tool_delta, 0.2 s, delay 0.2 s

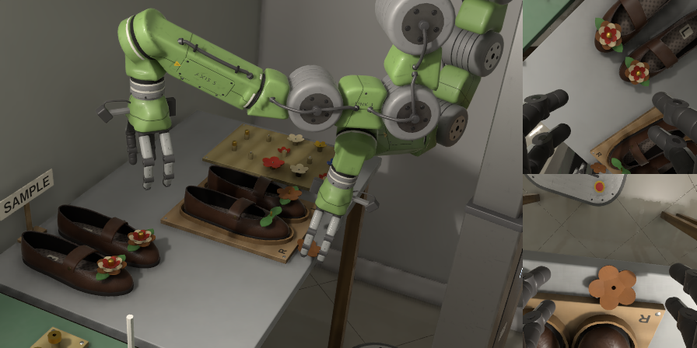R 177 856 1220, -18 98 5, -27 0 -96, 110, tips 18 -63 147, 18 63 147, -18 64 147, -18 -64 147. L -167 643 1108, 0 100 0, -41 0 91, 77, tips 18 47 147, 18 -47 147, -18 -47 147, -18 47 147. Base. Camera 883, 3 50 86, 100 -6 0

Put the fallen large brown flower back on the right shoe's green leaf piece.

R500500500500500500475t500509500i500481500m500484500r500518500 L500500500500500500501t500501500i500500500m500499500r500500500 B500500500
